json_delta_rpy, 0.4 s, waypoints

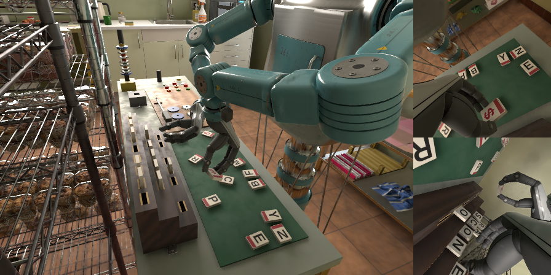R 503 -19 148, 99 8 -8, -8 100 0, 35, tips 15 22 124, 21 72 126, 4 71 125. L 417 135 117, 49 17 -85, 84 16 52, 28, tips 15 -23 125, 21 -66 126, 4 -67 125. Base. Camera 597 563 501, -30 -79 -53, -94 33 3

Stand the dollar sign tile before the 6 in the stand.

{"right": {"position": {"x": -13.4, "y": -57.4, "z": 19.1}, "rotation": {"roll": 0.5, "pitch": 15.1, "yaw": 6.8}, "thumb": {"thumb_x": -0.2, "thumb_y": -0.4, "thumb_z": 0.4}, "index": {"index_x": 0.0, "index_y": 0.1, "index_z": 0.0}, "middle": {"middle_x": 0.0, "middle_y": -0.8, "middle_z": -0.1}}, "left": {"position": {"x": 9.1, "y": -64.1, "z": 34.6}, "rotation": {"roll": -6.8, "pitch": -19.7, "yaw": 16.6}, "grip": 0.14, "thumb": {"thumb_x": 0.9, "thumb_y": -5.7, "thumb_z": -0.8}, "index": {"index_x": -0.2, "index_y": 3.6, "index_z": -0.6}, "middle": {"middle_x": 0.0, "middle_y": 1.5, "middle_z": -0.4}}, "base": {"forward": -0.1, "left": -0.1, "turn_left": 0.0}}
